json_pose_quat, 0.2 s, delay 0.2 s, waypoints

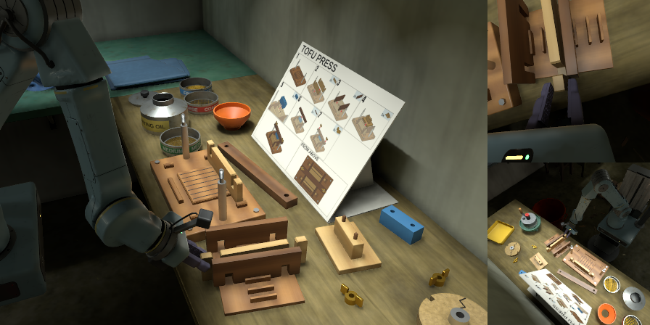R 471 -257 58, 68 -10 -73, -15 -99 -1, 24. Camera 310 -851 669, 32 78 -54, 92 -38 0
{"arm": {"position": [0.471, -0.257, 0.058], "rotation": [0.025, 0.927, -0.071, 0.366], "gripper": 0.024}}

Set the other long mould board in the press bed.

{"arm": {"position": [0.478, -0.255, 0.054], "rotation": [0.026, 0.928, -0.070, 0.366]}}
